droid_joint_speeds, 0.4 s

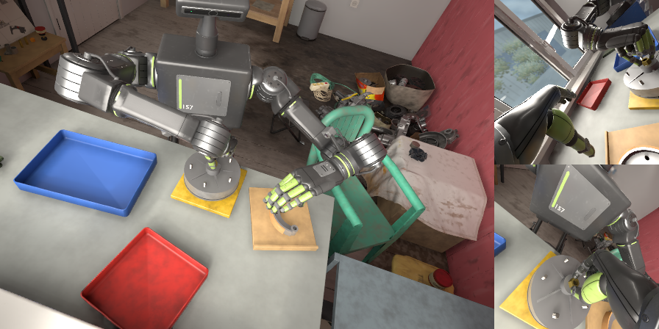R joints 119 8 -106 84 -23 86 82, 330 43 114, 0 1 -100, -97 26 0, 4, tips 9 33 124, 16 60 125, 6 45 63, -10 43 56, -22 42 51. L joints 56 48 -14 99 102 -82 -33, 489 217 172, 28 -38 -88, -28 84 -46, 96, tips 15 12 123, 21 -106 124, 4 -106 125, -13 -107 122, -28 -104 102. Torso joints 229. Base. Camera 853 13 733, -64 15 -76, 4 99 16

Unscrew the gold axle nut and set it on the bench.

[0.00, -0.01, 0.00, -0.01, 0.00, 0.01, 0.00, 1.00, 0.005, 0.000, -0.001, 0.000, 0.000, 0.000, 0.000, 0.000, 0.000, 0.000, 0.000, 0.000, 0.000, 0.000, 0.000, 0.00, 0.00, 0.00, 0.00, 0.00, 0.00, 0.00, 0.00, 0.000, 0.000, 0.000, 0.000, 0.000, 0.000, 0.000, 0.000, 0.000, 0.000, 0.000, 0.000, 0.000, 0.000, 0.000, 0.000, 0.000, 0.000, 0.000]
